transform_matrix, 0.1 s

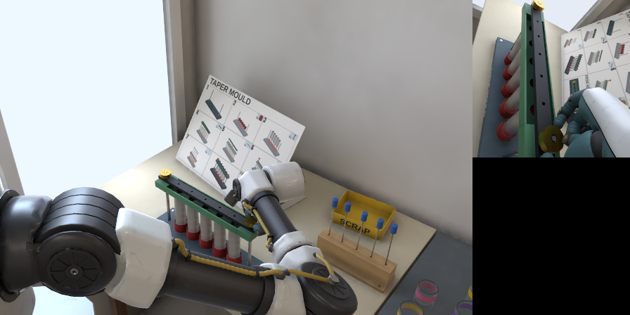R 431 -455 947, -1 -1 -100, 96 27 -1, 18, tips 17 24 107, 17 71 108, 7 44 71, -10 40 64, -21 39 57. Base. Camera -426 -314 1729, 82 -10 -56, -11 -99 1
matrix: -0.270 0.963 -0.006 0.431 0.963 0.270 -0.011 -0.455 -0.009 -0.009 -1.000 0.947; gripper: 0.018; thumb: 0.017 0.024 0.107; index: 0.017 0.071 0.108; middle: 0.007 0.044 0.071; ring: -0.010 0.040 0.064; little: -0.021 0.039 0.057
base: 0.000 0.000 0.000

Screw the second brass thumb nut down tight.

matrix: -0.597 0.802 -0.007 0.431 0.802 0.597 -0.002 -0.453 0.003 -0.007 -1.000 0.947; gripper: 0.017; thumb: 0.017 0.024 0.106; index: 0.018 0.068 0.108
